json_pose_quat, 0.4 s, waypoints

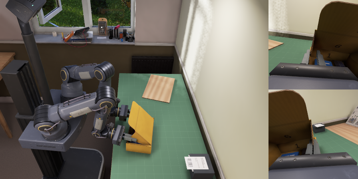R 520 -139 103, 99 -12 -9, -13 -99 -7, 2. L 526 59 102, 99 1 -10, 2 -100 6, 22. Base. Camera 559 -904 1078, -5 78 -62, 100 8 2
{"right": {"position": [0.520, -0.139, 0.103], "rotation": [0.018, 0.736, -0.073, 0.673], "gripper": 0.002}, "left": {"position": [0.526, 0.059, 0.102], "rotation": [0.018, 0.743, 0.028, 0.669], "gripper": 0.022}, "base": [0.000, 0.000, 0.000]}

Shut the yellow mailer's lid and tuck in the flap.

{"right": {"position": [0.519, -0.138, 0.103], "rotation": [0.018, 0.735, -0.072, 0.674], "gripper": 0.000}, "left": {"position": [0.483, 0.079, 0.113], "rotation": [-0.003, 0.808, -0.047, 0.587], "gripper": 0.048}}
